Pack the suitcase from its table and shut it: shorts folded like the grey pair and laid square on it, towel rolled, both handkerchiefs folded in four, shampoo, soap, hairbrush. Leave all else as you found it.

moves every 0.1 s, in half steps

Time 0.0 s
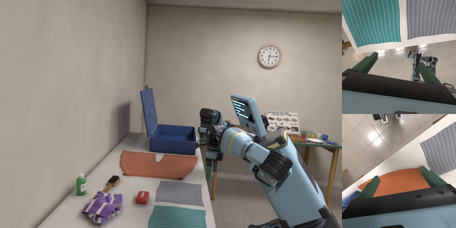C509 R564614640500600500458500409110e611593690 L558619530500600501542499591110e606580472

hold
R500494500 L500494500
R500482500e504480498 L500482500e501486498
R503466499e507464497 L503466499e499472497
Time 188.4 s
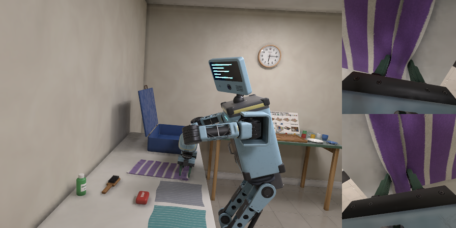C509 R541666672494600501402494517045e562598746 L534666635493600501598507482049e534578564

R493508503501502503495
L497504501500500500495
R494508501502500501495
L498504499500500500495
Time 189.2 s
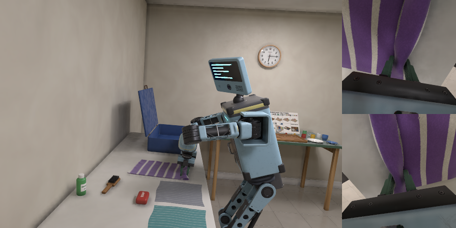C509 R540666672493600501402493517026e562598746 L533666635493600501598507482029e534578565

R501508503500500500495
L501504498498500499495
R502508501501500498495 L501504498498500499500
L500504500500500500495
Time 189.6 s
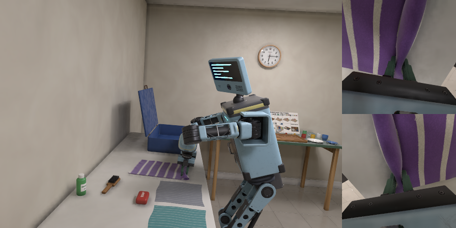C509 R540666672492600501402492517017e562598746 L533666635493600501598507482019e534578564

R503508502499502497495
L503506499499500497495
R504508501501500498496
L501506498498500499497
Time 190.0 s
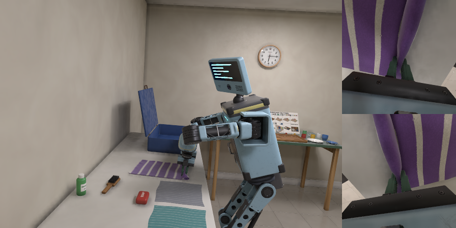C509 R540666672492600501402492517011e562598746 L533666635493600502598507483012e534578564

R504508501499500497497
L501506498501500498497
L503506499501500498505
hold
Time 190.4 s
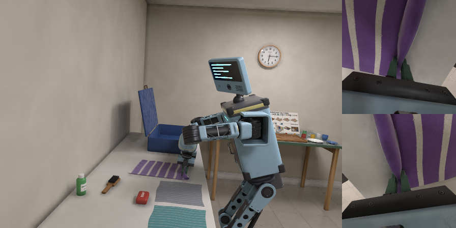C509 R540666672492600501402492517010e562598746 L533666635493600502598508483011e534578564

R503508502502500497497 L501506498498500499500
R503508502502500497505
hold
hold
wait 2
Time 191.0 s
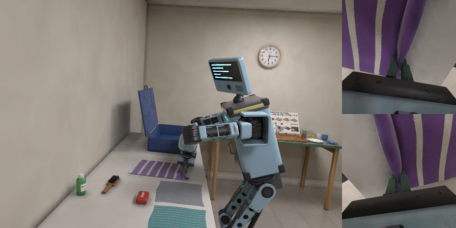C509 R540666672492600501402492517010e562598745 L533666635492600502598508483011e534578564

R512508501499500497540 L511504498498500496540
R520506499499500494540 L519504496499500494540
R520504499499500494540 L519502496499500494540
R521502497500500493540 L518502495499500494540
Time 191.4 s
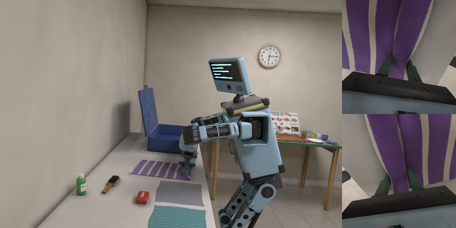C509 R543666672494600501402494517053e563598746 L536666635495600501598505483046e534578564

R522500496500500493532 L519500496499500494539
R519498496499500494500e497496501 L519500496499500494500
R519498496499500494500 L519500496499500494500
R519498496 L519500496499500494500
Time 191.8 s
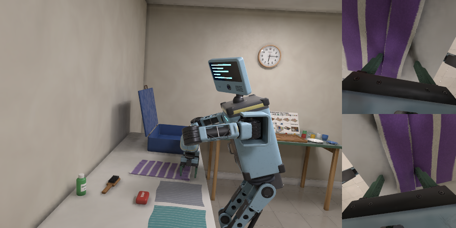C509 R547665671499600500401499517085e562598746 L541666634499600500598501483085e534579563

R512500496499500497500 L513500499
hold
R500500500
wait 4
L503504499
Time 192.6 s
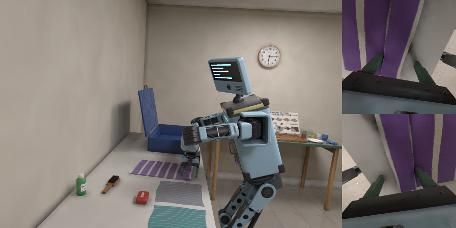C509 R549665671500600500401500517085e562598746 L542666634500600500598500483085e534579563

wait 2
L500502500
hold
R503502499 L503502499
R506502499 L507502500
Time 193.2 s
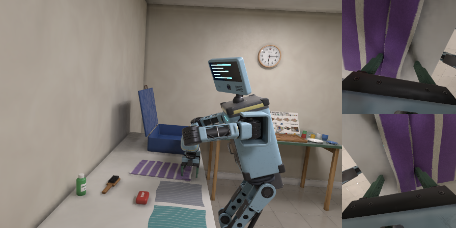C509 R549665671500600500401500517085e562598746 L542666634500600500598500483085e534579563

R511500498 L513502499
R517500497 L517502497
R519500496 L521502495
R521500497 L521502495
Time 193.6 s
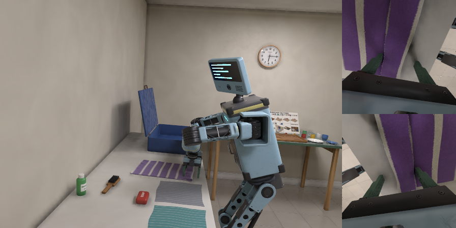C509 R552665670500600500401500517085e563599746 L546666633500600500598500483085e534580563

R521500497 L521500497
R519500496 L519500496e501496503
R517500497 L518502498
R514500497 L513500499
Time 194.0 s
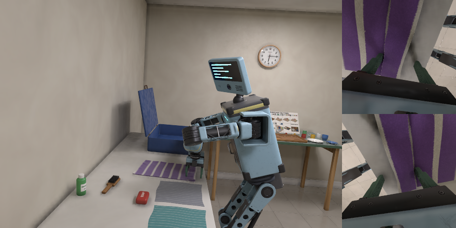C509 R556665670500600500401500517085e563600746 L550666632500600500598500483085e534579563

R510502499 L510502499
hold
R500500500
L501500498
hold
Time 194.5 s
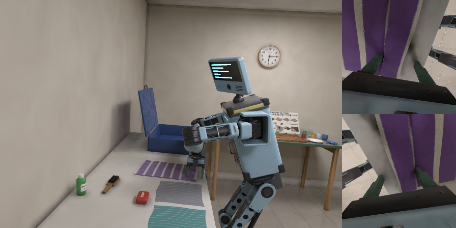C509 R557665670500600500401500517085e564600746 L551666632500600500598500483085e534579563

R501500498
R501498498 L500498500
R506498499 L506496499
R508498498 L508498498
R511500498 L511500498
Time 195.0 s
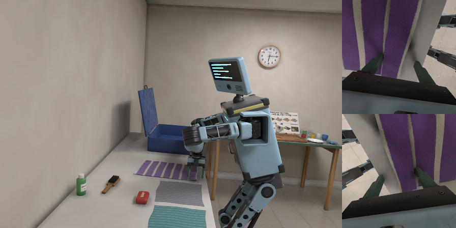C509 R558665669500600500401500517085e564600746 L552665632500600500598500483085e534579563

R513500499 L513500499
R513500499 L513500499
R511500498 L511500498
R509500497 L508500498
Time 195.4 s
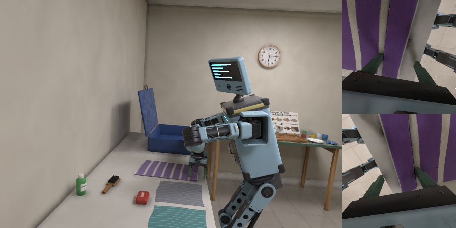C509 R561664669500600500401500517085e564601745 L555665631500600500598500483085e534580563

hold
hold
hold
R502500501500500500475 L503500499500500500474
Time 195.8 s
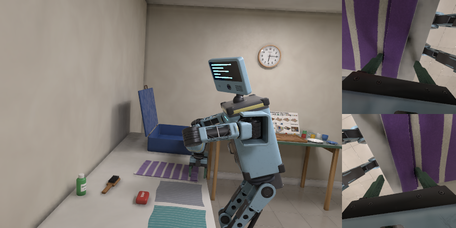C509 R562664669500600500401500517085e564601745 L555665631500600500598500483084e534580563

R504500501 L506500499
R506500499 L506500499
R504500498 L506500499
R504500498 L506500499
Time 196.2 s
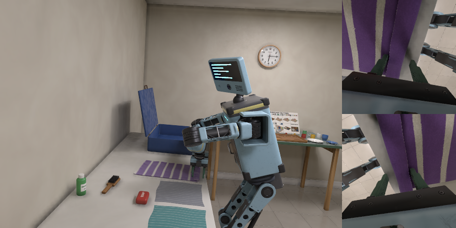C509 R563664668500600500401500517060e564602745 L557665631500600500598500483059e534580563

R506500499 L506500499
hold
hold
L500500500
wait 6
R497500501
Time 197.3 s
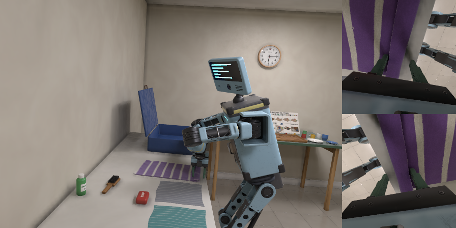C509 R563664668500600500401500517060e564602745 L557665631500600500598500483059e534580563

L496500499 B498500500
R493500500 L493500500 B497499500
R490500501 L490498501 B495499500
R487500501 L487498501 B493500500
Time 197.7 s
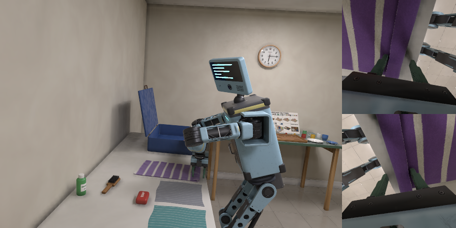C509 R563664669500600500401500517060e565601745 L557665631500600500599500483059e536580563

R486500500 L486500500 B492500500
R481500499 L482500498 B491499500
R478500500 L478500500 B489499500
R476500500 L476500503 B488499500
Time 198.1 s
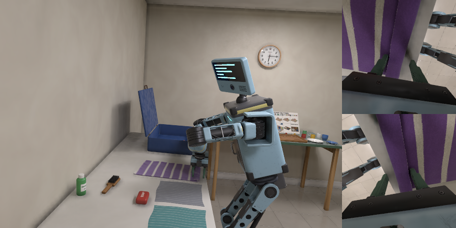C509 R563665668500600500401500517060e569601745 L557665631500600500598500483059e540579562

R476500500 L476500500 B487499500
R471500500 L472500498 B486499500
R470500502 L471500500e498490499 B485499500
R470500502 L470500502 B485499500
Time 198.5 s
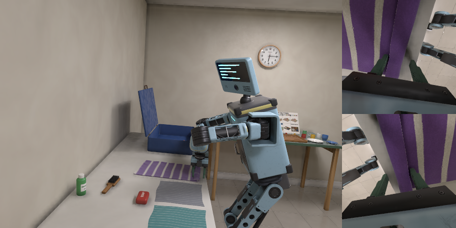C509 R563665669500600500401500517060e574600744 L557665631500600500598500483059e546578561

R468500500 L468500500 B484499500
R468500500 L467500499 B484499500
R468500500 L467500499 B484499500
R468500500 L468500500 B484498500
